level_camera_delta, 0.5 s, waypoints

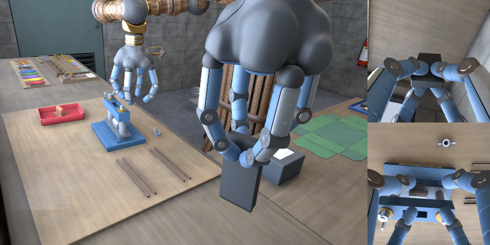R -152 334 869, -1 100 -1, -14 -1 -99, 63, tips 0 -42 179, 42 0 179, 0 41 179, -41 0 179. L 92 170 287, 0 100 1, 99 0 15, 17, tips 0 18 178, 17 3 177, -4 -18 178, -19 -4 177. Base. Camera 1362, 3 44 90, 100 -7 0

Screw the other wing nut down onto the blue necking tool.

R577599515500492499501t500500500i500500500m500500500r500500500 L500498500500500500485t497484491i485486491m515520488r517515489
